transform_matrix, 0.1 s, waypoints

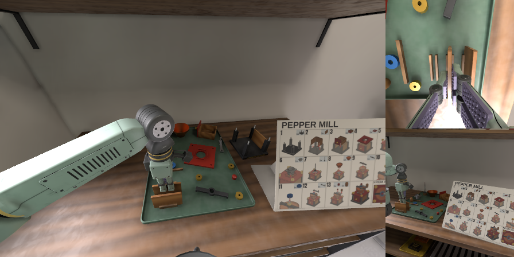R 488 105 71, 0 0 -100, -98 -19 0, 5. Base. Camera 244 5 471, 82 5 -57, 6 -100 0
matrix: 0.188 -0.982 -0.003 0.488 -0.982 -0.188 0.001 0.105 -0.001 0.003 -1.000 0.071; gripper: 0.005
base: 0.000 0.000 0.000

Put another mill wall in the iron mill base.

matrix: 0.188 -0.982 -0.001 0.488 -0.982 -0.188 0.000 0.105 -0.001 0.001 -1.000 0.091; gripper: 0.000
